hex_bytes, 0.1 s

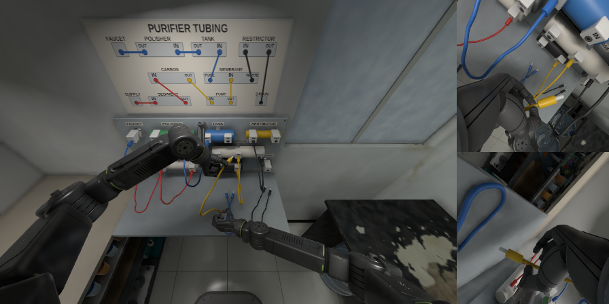R -40 653 300, -39 19 90, -85 29 -43, 14, tips 14 21 91, 14 59 92, 6 36 63, -8 34 55, -18 33 50. L -4 412 354, 90 44 2, 43 -87 -26, 0, tips 14 -32 90, 16 -46 92, 5 -38 53, -9 -36 47, -18 -35 43. Base. Head 0 44. Camera 745, 0 69 72, 100 0 0

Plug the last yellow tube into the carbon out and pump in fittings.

7FD80583E800800800D37800800800800800800800800800800800800800800800800800800800800800FE3800800800800800800800800800800800800800800800800800800800800
